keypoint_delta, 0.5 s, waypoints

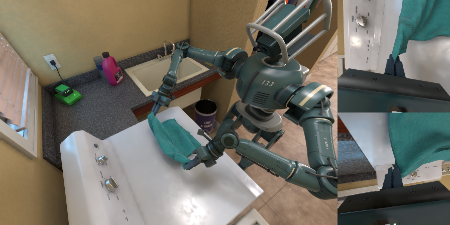R -136 628 604, -49 67 -56, 76 1 -65, 3. L 36 632 292, -72 67 -18, 60 73 32, 3. Base. Camera 1686, -5 71 70, 100 8 0

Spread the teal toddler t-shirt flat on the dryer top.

R437546465497499504504499498 L438545465502503502496497499 B500500500
